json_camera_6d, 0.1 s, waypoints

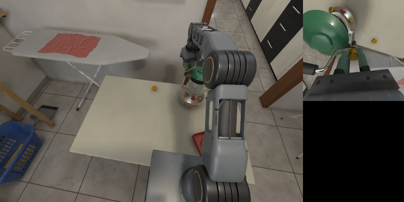R 200 -196 766, 0 56 83, -94 29 -20, 24. Base. Camera 812, 0 -56 -83
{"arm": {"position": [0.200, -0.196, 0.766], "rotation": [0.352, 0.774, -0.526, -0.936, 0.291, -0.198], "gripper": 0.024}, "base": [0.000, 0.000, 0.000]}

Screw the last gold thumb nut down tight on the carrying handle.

{"arm": {"position": [0.200, -0.196, 0.766], "rotation": [0.350, 0.775, -0.527, -0.937, 0.289, -0.197], "gripper": 0.034}, "base": [0.000, 0.000, 0.000]}
